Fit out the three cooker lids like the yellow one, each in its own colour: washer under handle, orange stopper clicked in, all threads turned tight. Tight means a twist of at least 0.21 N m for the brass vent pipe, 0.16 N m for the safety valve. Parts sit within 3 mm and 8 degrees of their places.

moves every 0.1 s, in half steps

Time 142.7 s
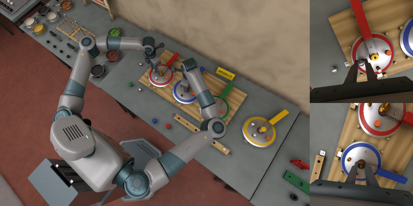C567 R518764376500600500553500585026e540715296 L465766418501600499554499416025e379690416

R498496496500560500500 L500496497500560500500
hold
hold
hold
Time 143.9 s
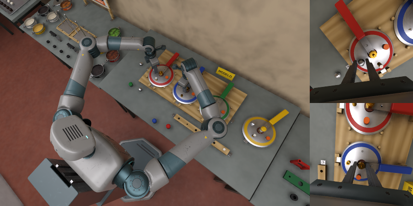C567 R517764376500600500558500581036e540713296 L465766418500600499548499413034e379690416

R500496497500362500500 L498496499500362500500
R500498497500352500500 L498498499500352500500
R500500497500348500500 L498498499500348500500e507490498
R500498497500348500500 L500498497500348500500
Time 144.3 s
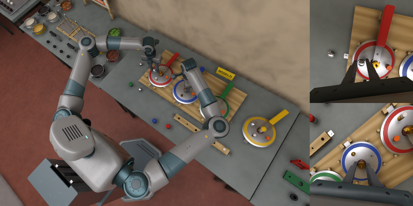C567 R518764376500600500481501598036e541707296 L465766419501600499597499475034e379689416

R500498497500348500500 L500498497500348500500
R498498499500348500500 L500498497500348500500
R498498499500346500500 L498498499500348500500e508488497
R498498499500346500500 L498498499500346500500
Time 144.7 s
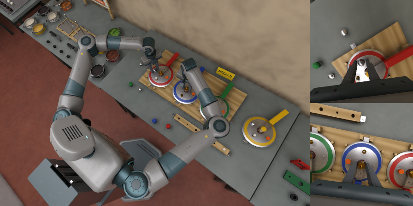C567 R518764376501600500414501551036e541706295 L465766419501600500583499556034e379687416

R498498499500348500500 L498498499500346500500
R500496497500348500500 L500496497500348500500
R500498497500348500500 L498498499502348501500
R500498497499348502500 L498496499502348501500e512484495
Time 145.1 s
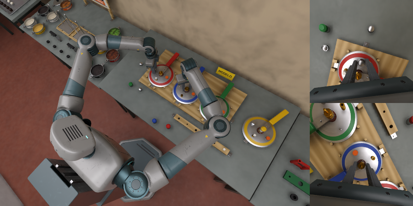C567 R518764376501600500405501470036e542705295 L464766419500600501513499599034e380685415

R500498497499348502500 L498498499500348500500
R498498499500348500500 L500498497500348500500
R498498499500348500500 L498498496500348500500
R498498499500348500500 L500498497502348501500
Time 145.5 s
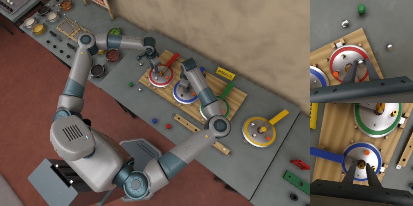C567 R518764376500600500450500413036e542704295 L464766419499600500443499582034e381682415

R500498497500346500500 L500496497502346501500e512486495
R500498497500346500500 L500498497500346500500
R500498497500346500500 L498498499501346498500
R498498499500348500500 L497498497500348500500
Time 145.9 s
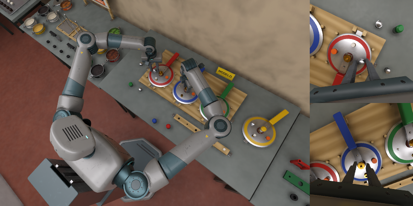C567 R518764376500600500542500409036e542703295 L465766418499600500400499501034e382680414

R498498499500348500500 L498496499500348500500e511482493
R498498499500348500500 L500498497500348500500
R500498497500348500500 L500498497502348501500
R500498497500372500500 L500498497500372500500
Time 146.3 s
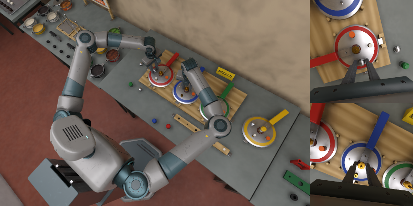C567 R518764376500600500596500471036e542703295 L465766418500600499433499426034e382676413

R500498497500418500500 L498496499500418500500
L498498499500460500500
hold
hold
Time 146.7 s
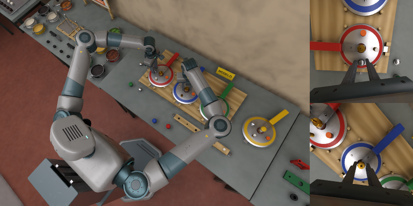C567 R518764376500600500600500496036e542702295 L464766419500600499454499411034e382675413

hold
R498498499500500500464 L500498497500500500466
hold
hold
hold
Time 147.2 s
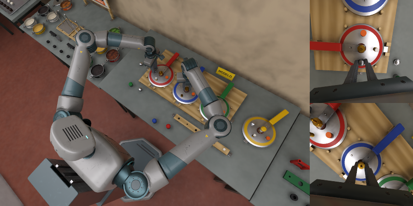C567 R518764376500600500600500496026e542702295 L465766418500600499454499411025e383675413

R498498499500508500500 L500498497500508500500
R498498499500546500500 L500498497500548500500
R498498499500592500500 L500498497500594500500
R500498497500628500500 L498498499500628500500
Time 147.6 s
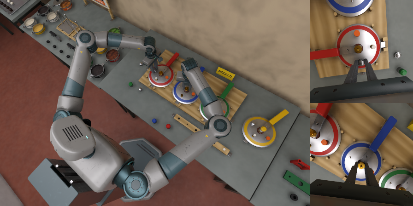C567 R518764376500600500597500476026e542703295 L465766418499600499437499422025e383676413

R500498497500644500500 L498498499500644500500e502520504
R500498497500650500500 L498498499500650500500
R500496497500652500500 L498498499500652500500
R500496497500654500500 L497498497500652500500
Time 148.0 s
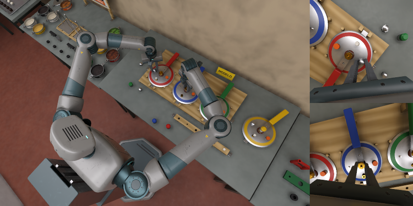C567 R518764376500600500540500409026e542703295 L465766418499600500400499502025e382679414

R500496497500654500500 L498498499500652500500
R498496499500652500500 L498498499500652500500e500518503
R498496499500652500500 L498498499500654500500
R497496497500652500500 L498498499500654500500
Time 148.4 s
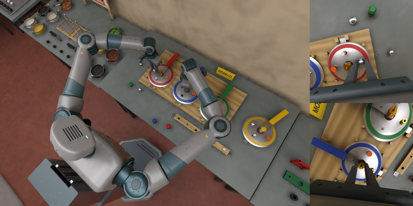C567 R518764376500600500458500409026e542704295 L465766419499600501436499576025e381682415

R497496497500654500500 L498498499500654500500
R497496497500654500500 L498496499500652500500e500516503
R500496497500652500500 L498496499500652500500
R500496497500652500500 L498496499500652500500
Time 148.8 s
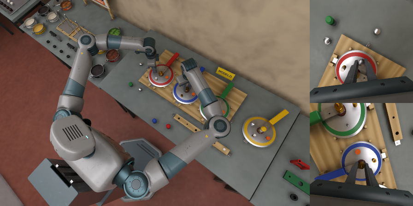C567 R518764376500600500404500471026e542705295 L465766418500600501515499599025e380684415

R500496497500652500500 L498496499500652500500
R498496499500654500500 L498496499500652500500e502514501
R498496499500654500500 L498496499500652500500
R497496497500654500500 L498496499500652500500
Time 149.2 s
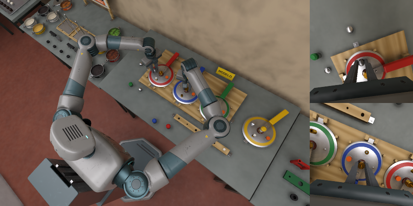C567 R518764376500600500415500553026e542706295 L465766419501600501584499555025e379686416

R497496497500652500500 L500496497500654500500
R497496497500652500500 L500496497500654500500
R497496497500652500500 L500496497500654500500e506510500
R498496499500652500500 L500496497500652500500
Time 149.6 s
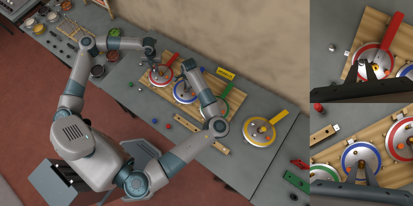C567 R518764376500600500473500596026e541708295 L465766419501600500599499484025e379689416

R500496497500652500500 L498496496500652500500
R500496497500654500500 L498496496500652500500
R500496497500646500500e497504503 L498496496500646500500
R498496499500606500500 L498496496500606500500
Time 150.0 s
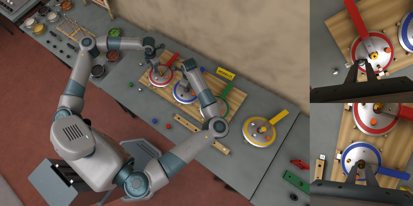C567 R518764376500600500561501579026e541709295 L465766418501600499546499411025e379690416

R498496499500560500500 L500496497500560500500
L500496497500524500500
hold
hold
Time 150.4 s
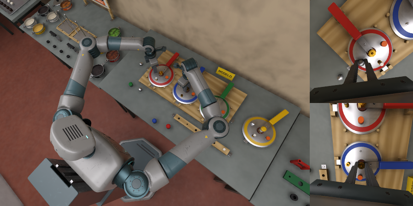C567 R518764376500600500573501568026e541709295 L465766418500600499530499405025e379691416

hold
R500496497500500500510 L498498499500500500510
R500496497500492500500 L498498499500492500509
R498498496500454500500 L497498497500454500500
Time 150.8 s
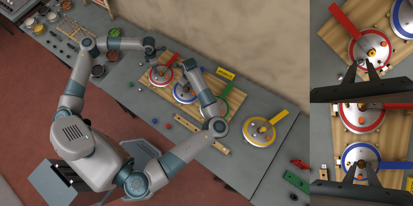C567 R518764376500600500573500568036e541709296 L465766418500600499531499405034e379691416

R500500497500408500500 L500500497500408500500e504494498
R500500497500372500500 L500500497500372500500
R500498497500354500500 L500498497500354500500
R500498497500350500500 L500496497500350500500
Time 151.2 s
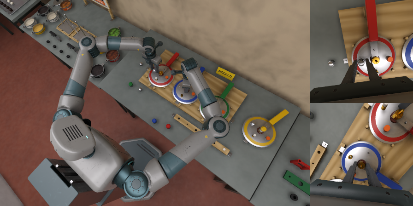C567 R518764376500600499513501599036e541708296 L465766418501600499584499446034e379689416

R498498499500348500500 L498498499500348500500e504492498
R498498499500348500500 L498498499500348500500
R498498499502348501500 L498498499500348500500
R500498497502348501500 L498498499500348500500
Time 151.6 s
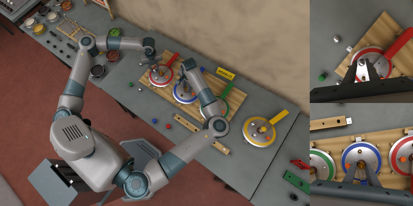C567 R518764376500600499435501576036e541706296 L465766418501600500596499527034e379688416

R500498497502348501500 L498498499500348500500e508488497
R500498497500346500500 L498498499500346500500
R498498499500346500500 L498496499500346500500
R498498499500348500500 L498496499500348500500
